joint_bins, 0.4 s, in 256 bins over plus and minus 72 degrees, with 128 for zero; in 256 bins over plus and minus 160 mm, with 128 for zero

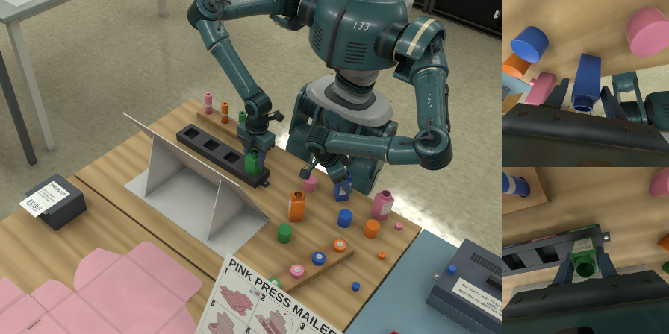R joints 100 18 -128 105 -91 53 -95, 396 -70 924, 2 0 -100, 0 100 0, 40. L joints 73 36 -104 112 -93 96 -139, 283 185 917, -39 31 -86, -61 -79 -1, 60. Torso joints 497. Base. Camera 1342 638 2050, -57 -43 -70, -64 77 4

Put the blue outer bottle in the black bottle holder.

128 128 128 128 128 128 128 69 128 128 128 128 128 128 128 46 128 128 128 128
